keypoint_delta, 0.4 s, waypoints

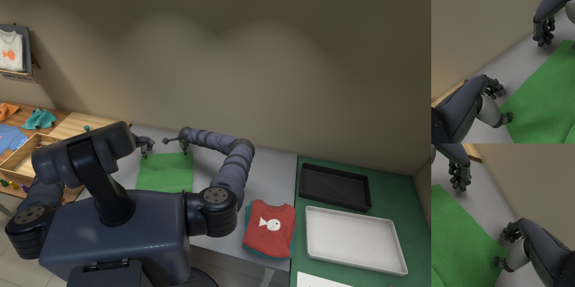R -186 983 900, 1 100 -3, -30 4 95, 45, tips 15 17 124, 21 77 125, 4 76 125, -12 77 122, -27 79 109. L -378 983 880, 0 100 -4, -14 -4 -99, 45, tips 15 -17 124, 21 -77 126, 4 -77 125, -12 -77 122, -27 -79 109. Base. Camera 1020, -1 72 69, 100 2 0

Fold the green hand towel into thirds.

R501520498498501504501500495t500500500i500499500m500500500r500500500l500500500 L501521498498500498499499507t500499500i500499500m500501500r500500500l500499500 B500500500
